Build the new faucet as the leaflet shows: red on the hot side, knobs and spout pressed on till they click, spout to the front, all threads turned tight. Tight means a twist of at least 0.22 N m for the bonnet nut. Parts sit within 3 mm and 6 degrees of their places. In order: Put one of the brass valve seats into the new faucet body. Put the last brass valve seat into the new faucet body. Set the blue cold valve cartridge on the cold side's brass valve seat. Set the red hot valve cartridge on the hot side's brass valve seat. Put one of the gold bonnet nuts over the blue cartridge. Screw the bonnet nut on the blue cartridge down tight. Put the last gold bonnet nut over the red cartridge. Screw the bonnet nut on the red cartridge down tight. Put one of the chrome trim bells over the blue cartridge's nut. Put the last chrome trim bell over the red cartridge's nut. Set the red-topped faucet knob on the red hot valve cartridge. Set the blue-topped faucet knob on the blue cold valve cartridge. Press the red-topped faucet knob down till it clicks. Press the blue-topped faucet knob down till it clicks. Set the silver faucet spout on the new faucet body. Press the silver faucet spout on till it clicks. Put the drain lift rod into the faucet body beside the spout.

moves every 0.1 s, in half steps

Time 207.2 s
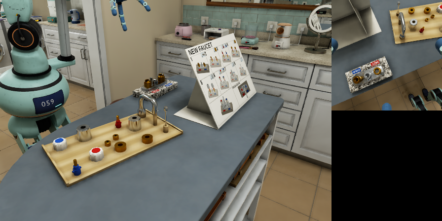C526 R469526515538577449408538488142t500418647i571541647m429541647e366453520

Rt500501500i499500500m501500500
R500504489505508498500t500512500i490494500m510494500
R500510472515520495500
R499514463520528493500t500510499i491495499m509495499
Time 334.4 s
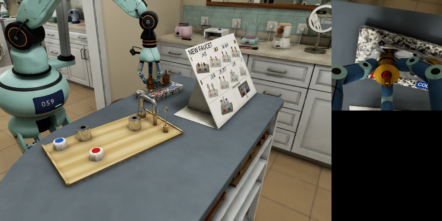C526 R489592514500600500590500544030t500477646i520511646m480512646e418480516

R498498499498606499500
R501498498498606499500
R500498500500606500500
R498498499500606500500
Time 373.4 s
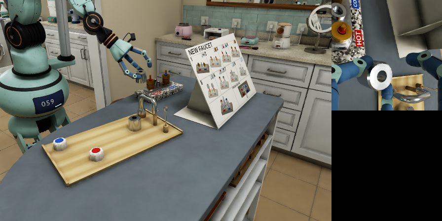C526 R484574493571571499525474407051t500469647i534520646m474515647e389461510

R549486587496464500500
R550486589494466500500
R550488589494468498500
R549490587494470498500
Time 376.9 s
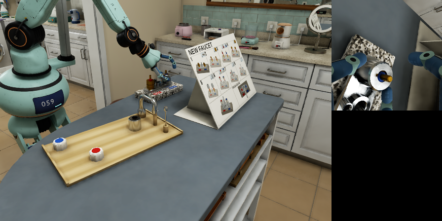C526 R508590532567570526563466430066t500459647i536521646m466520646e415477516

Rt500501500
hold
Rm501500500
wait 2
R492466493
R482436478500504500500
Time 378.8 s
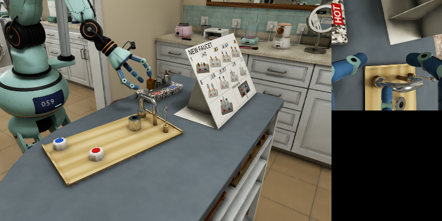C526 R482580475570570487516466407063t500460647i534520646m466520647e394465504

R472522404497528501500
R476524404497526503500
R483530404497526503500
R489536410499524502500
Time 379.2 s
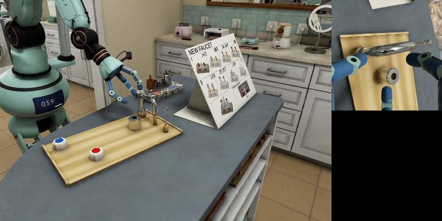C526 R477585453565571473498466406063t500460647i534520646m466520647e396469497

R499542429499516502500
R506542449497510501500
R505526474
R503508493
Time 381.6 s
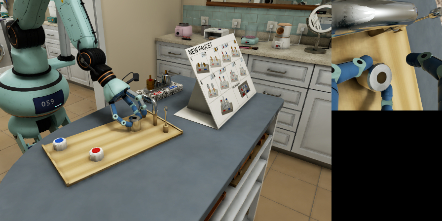C526 R482599437562571466490465407054t500468647i534520646m471517647e407481486

Rt500504499m507495498
Rt500505499m508494498
Rt500506498m508492497
Rt500507498m507491497
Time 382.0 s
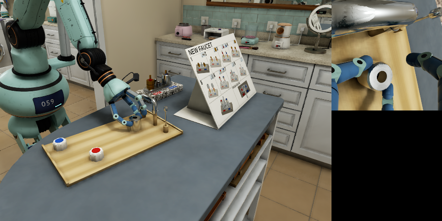C526 R482599437562571466490465407052t500469647i534520646m474517647e407481486

Rt500508498m505490497
hold
hold
R486476508
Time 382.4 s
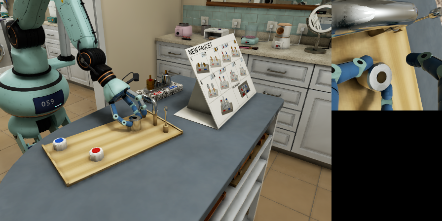C526 R482599437562571466490465407052t500469647i534520646m473516647e407481486

R473452522501500503500
R461448547500500504500
R459458570500500504500
R471462583500496504500
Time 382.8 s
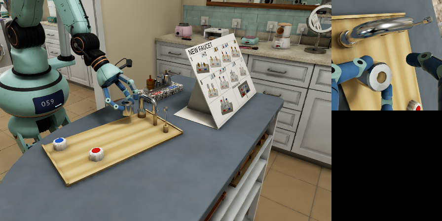C526 R474588449560573467491465407052t500469647i534520646m472516647e398471494

R483462590499494504500
R495462592497492501500
R506464592498490499500
R513466590500488500500
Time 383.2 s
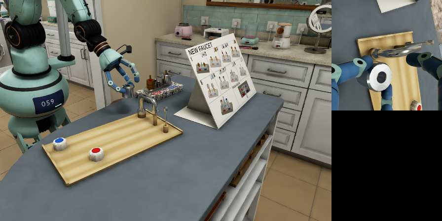C526 R474580470562572470497463407052t500469647i534520646m472516647e391463506

R519466592500486500500
R524468590501486498500
R528470590501486498500
R533472589501486498500
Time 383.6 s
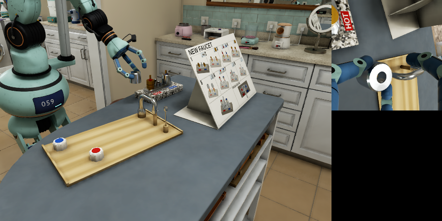C526 R479573490565572476506463407052t500469647i534520646m472516647e386459513

R537476591501486496500
R541482590501486496500
R541490584503486499500
R537506565503488499500
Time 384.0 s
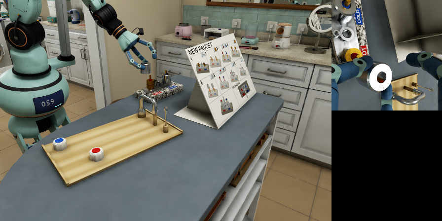C526 R488570509569571483515464408052t500469647i534520646m472516647e388459518

R529520543503492499500
R516516521
R504504506502498501500
hold
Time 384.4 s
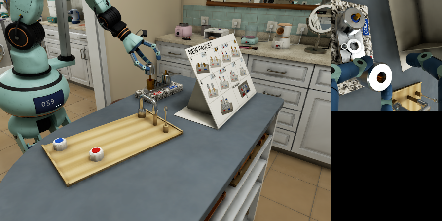C526 R491573513569571486517465408052t500469647i534520646m472516647e393461519

hold
R501504503501500498500
R502510505
R502524505501500498500
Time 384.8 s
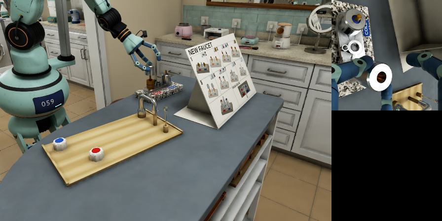C526 R491574513570570486517465408052t500469647i534520646m472516647e393462519

R499540502
R500546500
R500546500
R500540500
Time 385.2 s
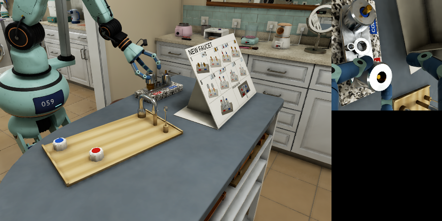C526 R491584514570570486517465408052t500469647i534520646m472516647e401466518

R500532500
R500524500
R498520499
R500512500
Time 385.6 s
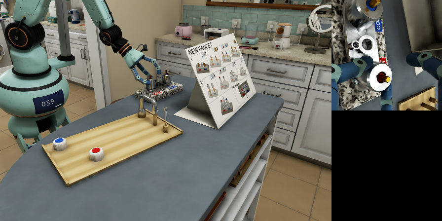C526 R491590513570570486517465408052t500469647i534520646m472516647e406469518

R500508500
hold
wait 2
Rt500501500m501500500
Rt500499500m501500500
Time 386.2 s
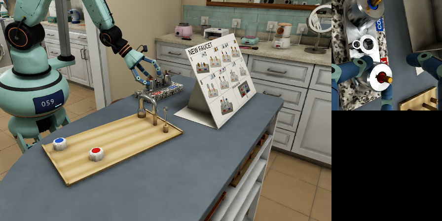C526 R491590513570570486517465408053t500469647i534520646m472516647e407470518

Rt500498500i502501500m498501500
Rt500496500i504502500m496501500
Rt500496500i503502500
Ri499500500m497501500
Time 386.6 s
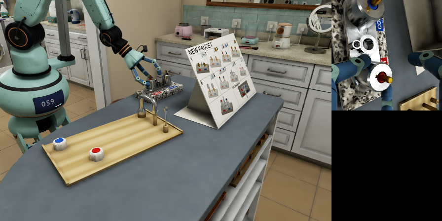C526 R491590513570570486517465408061t500464647i537522646m469518647e407470518

Rt500496499i496498500m497502499
Rm498501499
Ri498498500
hold
hold
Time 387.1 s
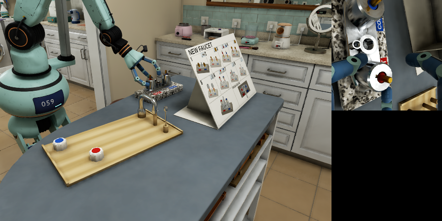C526 R491590513570570486517465408062t500461646i534519647m466519646e407470518

R488470498
R476444489500502500500
R462454460499510502500
R454478429499516504500
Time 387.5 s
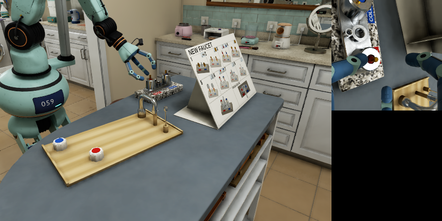C526 R485582507569571483513465407062t500461646i534519647m466519646e397464517

R456494413500520504500
R462500407500524504500
R469504407499524504500
R471506406499524504500
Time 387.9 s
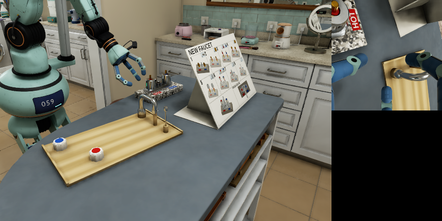C526 R476582487563573472498466406062t500461646i534519647m466519646e392462513

R473508402499526502500
R477510402499524502500
R478510404499524502500
R477510402499526502500
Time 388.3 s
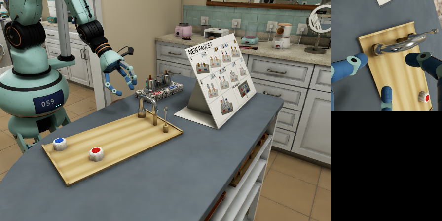C526 R471583465556573461481466408062t500461646i534519647m466519646e393464507

R479512402499524502500
R481514403499522502500
R482516401498522499500
R481516403498522499500
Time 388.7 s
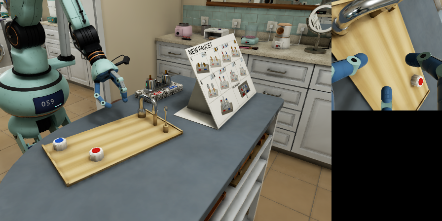C526 R466586443548574453466466412062t500461646i534519647m466519646e395467499

R483516404498522499500
R483516404498520499500
R483518404498518499500
R483518404497518497500
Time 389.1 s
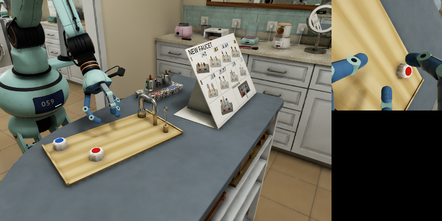C526 R462590421541573446454466418062t500461646i534519647m466519646e398473490

R483520402497518497500
R483522408496516499500
R485528426496514499500
R489532449496510499500
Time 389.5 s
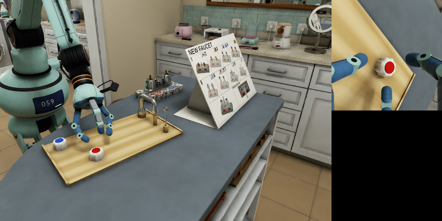C526 R459596403536572440444465425062t500461646i534519647m466519646e400480480

R493520474
R498506493
hold
hold
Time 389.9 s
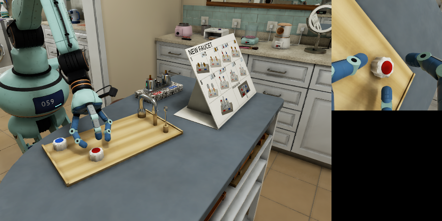C526 R458597401536571439443464426062t500461646i534519647m466519646e401483478

R501510485500498500500
R500520470
R503522469
R508518479
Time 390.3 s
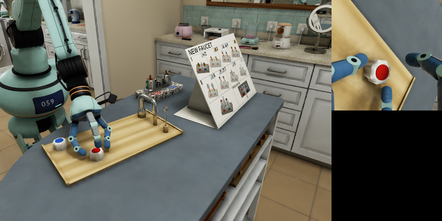C526 R459601396536571439444464425062t500461646i534519647m466519646e402487474

R508514490
R507510494
hold
R501502498
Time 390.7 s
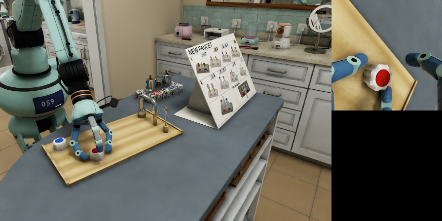C526 R460603394536571439444464425062t500461646i534519647m466519646e403489473

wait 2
Rt500508500m506497500
Rt500508501m505497501
Rt500508501m505497501
Rt500507500m506497500
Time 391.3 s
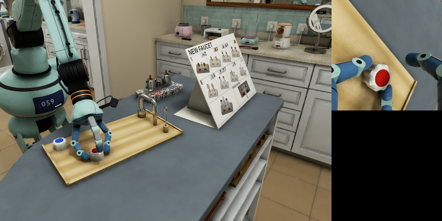C526 R460603394536571439444464425053t500469647i534519647m471517647e403489473

Rm506496499
Rt500504499m507496499
Rt500506499m507495499
Rt500508498m507493498
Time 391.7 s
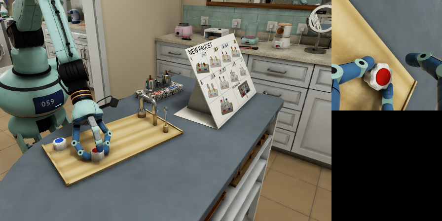C526 R460603394536571439444464425049t500471647i534519647m475516648e403489473

Rt500509497m507491497
Rt500510497m506489497
Rm506488497
hold
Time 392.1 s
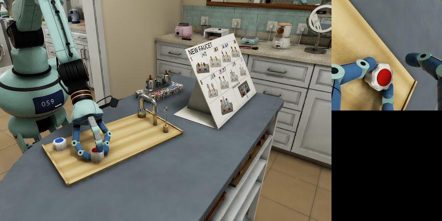C526 R460603394536571439444464425048t500474647i534519647m474516648e403489473

R501496503
R504474517502496501500
R507452537502492501500
R514452565502488501500
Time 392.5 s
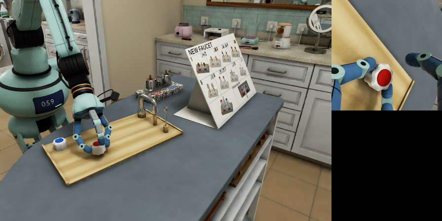C526 R461597398538571441446465423048t500474647i534519647m474516648e402485476

R520464584503482503500
R522470594503480503500
R524472596502478501500
R526474597502476501500
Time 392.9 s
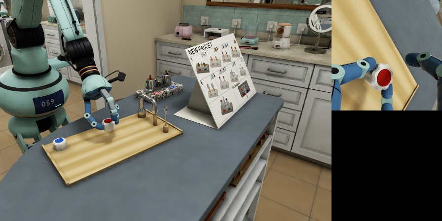C526 R466590419545572448459465416048t500474647i534519647m474516648e399475487

R526474597502476501500
R525474599502474501500
R524476596502474501500
R526478597502472501500
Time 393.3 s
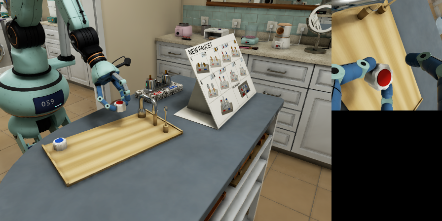C526 R471584440553573457475465410048t500474647i534519647m473516648e396469496

R525478599500470500500
R525478599500472500500
R525478599501472498500
R527480600501470498500
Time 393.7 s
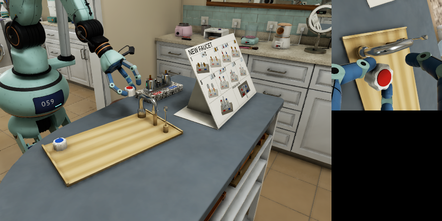C526 R477580462561573469495465407048t500474647i534519647m473516648e392464504

R526480602501468498500
R527482600501470498500
R527484600501470498500
R526486602501470496500
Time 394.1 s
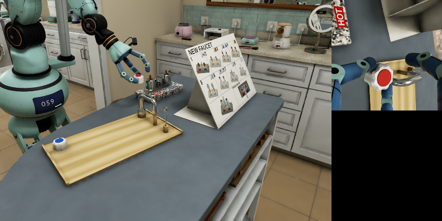C526 R482575484567572483515464408048t500474647i534519647m473516648e390461510

R524488601503472497500
R526492602503472499500
R526498597501472498500
R520514578503478499500
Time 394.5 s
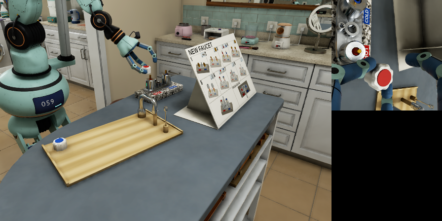C526 R488573506570571498533464413048t500474647i534519647m473516648e390461514

R514524554502484501500
R508518529
R503508510
hold
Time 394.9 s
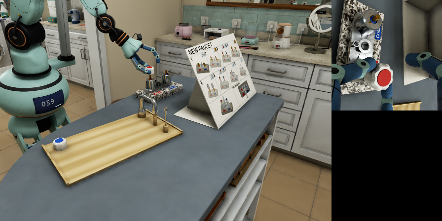C526 R490577514570571503539465415048t500474647i534519647m473516648e394463515

hold
R504502501498504499500
R506506502493506502500
R504512501495506502500
